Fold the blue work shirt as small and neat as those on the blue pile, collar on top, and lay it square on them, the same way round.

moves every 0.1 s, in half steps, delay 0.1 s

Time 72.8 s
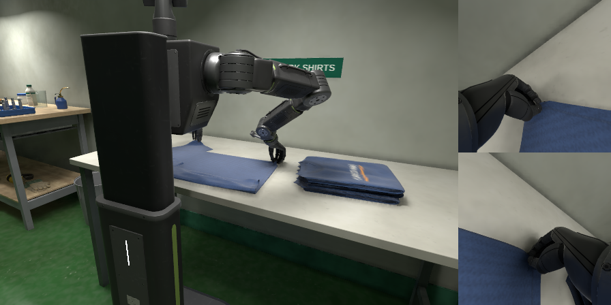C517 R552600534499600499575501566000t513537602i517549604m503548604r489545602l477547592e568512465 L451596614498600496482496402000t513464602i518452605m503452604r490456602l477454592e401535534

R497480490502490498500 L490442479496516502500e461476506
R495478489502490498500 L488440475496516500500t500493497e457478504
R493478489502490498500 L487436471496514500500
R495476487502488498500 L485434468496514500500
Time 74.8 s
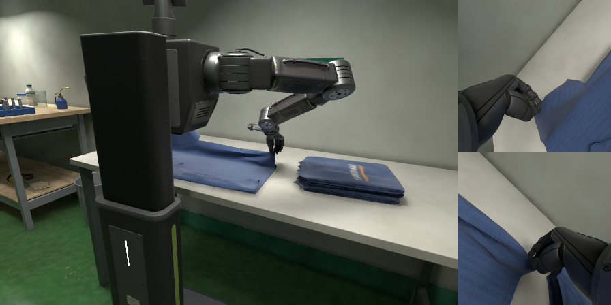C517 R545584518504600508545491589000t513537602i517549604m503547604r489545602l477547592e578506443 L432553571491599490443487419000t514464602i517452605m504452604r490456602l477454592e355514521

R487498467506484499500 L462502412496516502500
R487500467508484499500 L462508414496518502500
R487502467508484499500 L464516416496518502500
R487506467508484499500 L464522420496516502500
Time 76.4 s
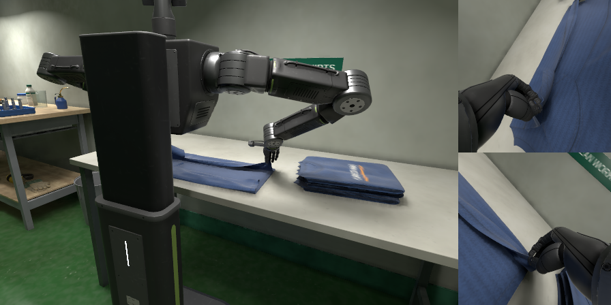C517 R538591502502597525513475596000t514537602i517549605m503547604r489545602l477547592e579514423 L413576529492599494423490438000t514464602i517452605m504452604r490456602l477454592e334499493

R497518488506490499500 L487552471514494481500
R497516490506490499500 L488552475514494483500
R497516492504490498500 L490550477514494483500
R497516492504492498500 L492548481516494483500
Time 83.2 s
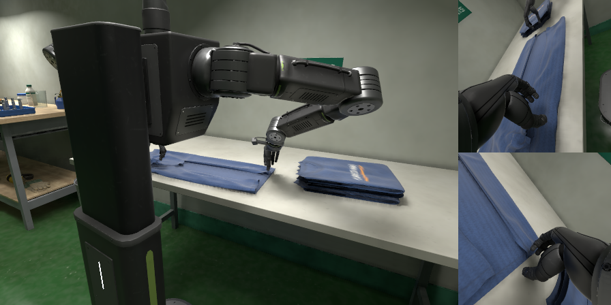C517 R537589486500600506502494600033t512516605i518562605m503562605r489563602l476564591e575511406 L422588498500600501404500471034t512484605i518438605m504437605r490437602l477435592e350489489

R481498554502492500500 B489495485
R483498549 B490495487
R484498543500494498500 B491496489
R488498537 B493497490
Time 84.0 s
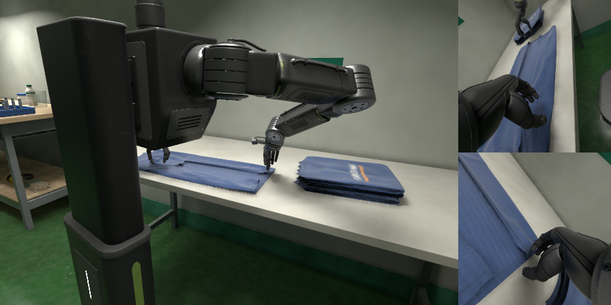C517 R537589488500600507503493600033t512516605i518562605m503562605r489563602l476564591e570511404 L426588492500600500403500477034t512484605i518438605m504437605r490437602l477435592e354489487

R498500502
hold
hold
hold
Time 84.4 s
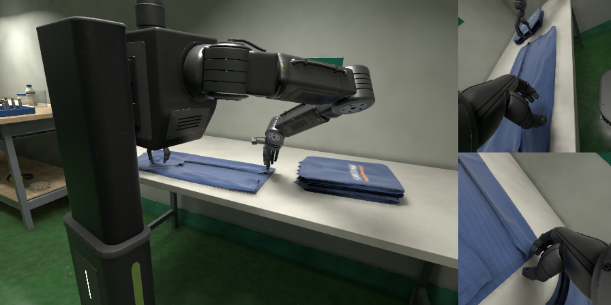C517 R536589488500600507502493600033t512516605i518562605m503562605r489563602l476564591e570511404 L426588492500600500403500478034t512484605i518438605m504437605r490437602l477435592e354489487

hold
hold
hold
Le491508491
Le485514485
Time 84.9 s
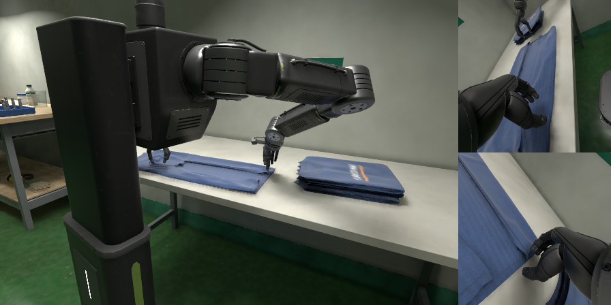C517 R537589488500600507502493600033t512516605i518562605m503562605r489563602l476564591e570511404 L426588492500600500403500477034t512484605i518438605m504437605r490437602l477435592e354489487

Le482518480
Le482518480
Re500508496
Re502530482
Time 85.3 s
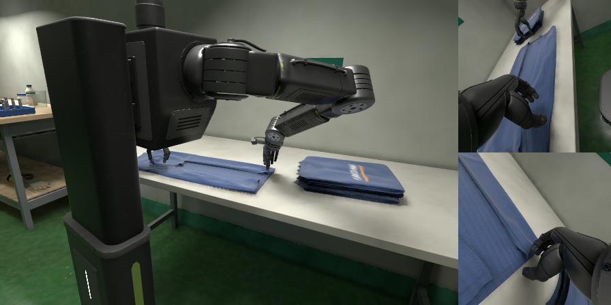C517 R536589488500600507502493600033t512516605i518562605m503562605r489563602l476564591e570511404 L426588492500600500403500477034t512484605i518438605m504437605r490437602l477435592e351491484

Re499558470 Le495508493
R500498498e496578461
Re490588459
Re484590460
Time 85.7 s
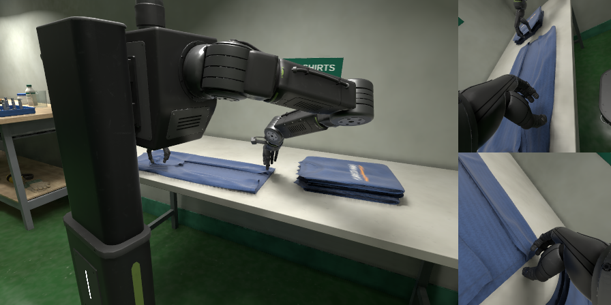C517 R536589488500600507502493600033t512516605i518562605m503562605r489563602l476564591e570522399 L426588492500600500403500477034t512484605i518438605m504437605r490437602l477435592e350492483

Re478590462
Re469592465
Re463592468
R499500494502498500500t500495500i500505500m500505500r500505500l501504500e466576473 L506496503500502500500t500505500i500495500m500495500r500495500l500495500
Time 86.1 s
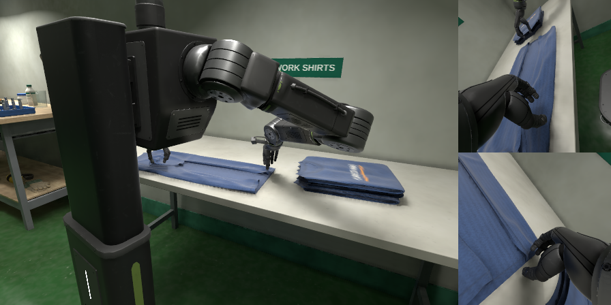C517 R536589488500600507502493600033t512516605i518562605m503562605r489563602l476564591e566536393 L426588492500600500403500477034t512484605i518438605m504437605r490437602l477435592e350492483

R497498490500496500500e480544480 L515492510500504500500
R495494487500492500500e493518485 L525486516500506500500
R491492485500490500500l500502500e501500488 L532484521500506500500
R490492483502488500500 L538482526500508500500
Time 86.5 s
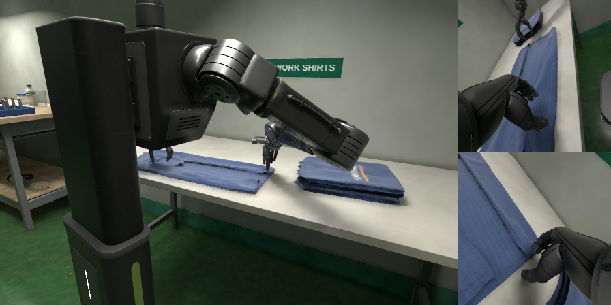C517 R536588487500600507498493600043t512511605i518567605m503567605r489568602l477568591e563542390 L430586495500600500402500480044t512489605i518433605m503432605r490432602l476430592e352492485

R488492479502486500500 L541480530500508500500
R488492479500484500500 L545480531500510500500
R488490477500484500500 L549478531500510500500
R488490477500482500500 L553478531500512500500
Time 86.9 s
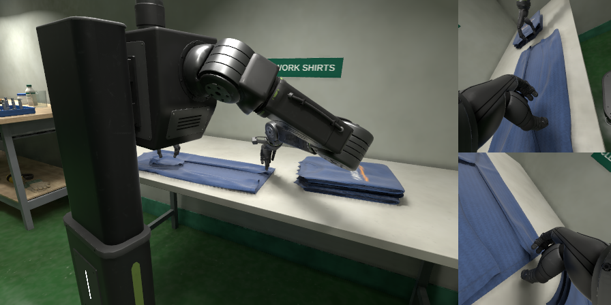C517 R534587484499600507490493599043t512511605i518567605m503567605r489568602l477569591e564540388 L437583500500600500401500485044t512489605i518433605m503432605r490432602l476430592e354495490

R488492477500482500500 L557478534502512500500
R486492477500480500500 L561478532502514498500
R486492475500480500500 L565478530500514498500
R486492475500480500500 L567480531500514498500
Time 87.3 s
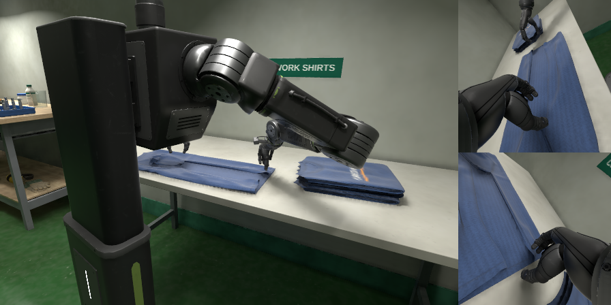C517 R532586480499600507480493598043t512511605i518567605m503567605r489568602l477569591e566538385 L446580506500600500400500493044t512489605i518433605m503432605r490432602l476430592e357504493

R484494474500480500500 L572482529500514500500
R486496475500478500500 L572486525500514500500
R486496475500478502500 L574488521500514500500
R486494475500476502500 L576492519500514500500
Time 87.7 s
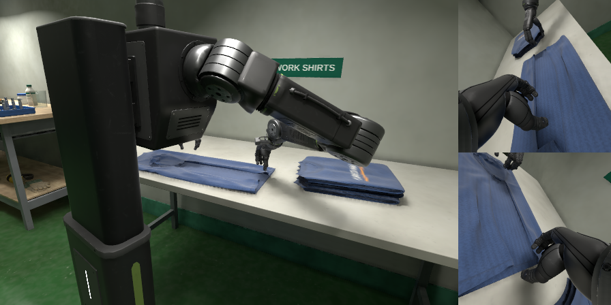C517 R529585476498600507468492594043t512511605i518567605m503567605r489568602l477569591e567536383 L458578511500600499400500501044t512489605i518433605m503432605r490432602l476430592e364518498

R486496475500476500500 L579494516502514500500
R486496475500476500500 L581496514502514500500
R486498475500476500500 L583498510502512500500
R488498475500476500500 L586500508502512502500
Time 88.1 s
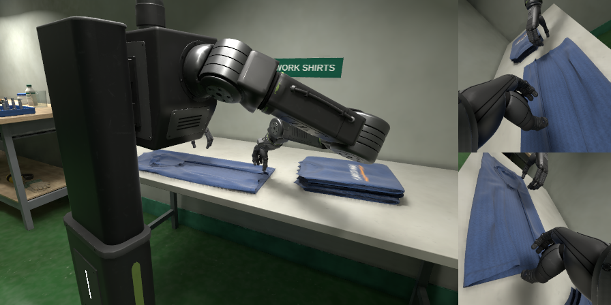C517 R527585472497600507456492589043t512511605i518567605m503567605r489568602l477569591e568534381 L471577514499600500400499509044t512489605i518433605m503432605r490432602l476430592e376529503

R488498475500476500500 L588502505502512502500
R488498477498476500500 L590504505502512502500
R490498479498474500500 L592506503502512502500
R490500479498474500500 L592508501502510502500
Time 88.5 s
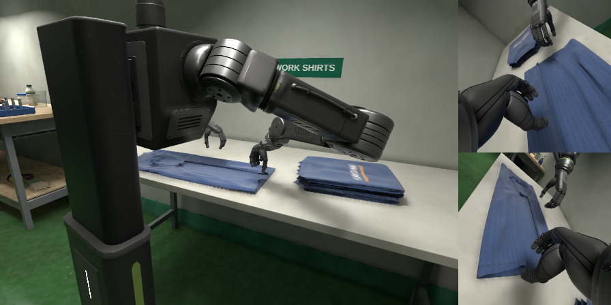C517 R525584469497600506444493582043t512511605i518567605m503567605r489568602l477569591e569532380 L485578515497600500401497515044t512489605i518433605m503432605r490432602l476430592e391537507

R492502479500474502500 L593508499502510500500
R492502479500474502500 L591510497502510500500
R492504481500474500500 L591512493502510500500
R492506483500474500500 L589514491502512502500e596504505
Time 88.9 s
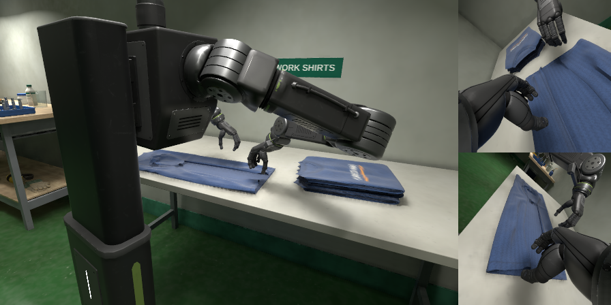C517 R524585466495600505432493573043t512511605i518567605m503567605r489568602l477569591e569531379 L501580515496600500402496521044t512489605i518433605m503432605r490432602l476430592e407541508

R491508485500474500500 L589516491502510502500
R493508485500474500500 L585518490502510500500
R493510485500476500500 L584518488502508500500
R493510485500478500500e501498508 L580518486502508500500
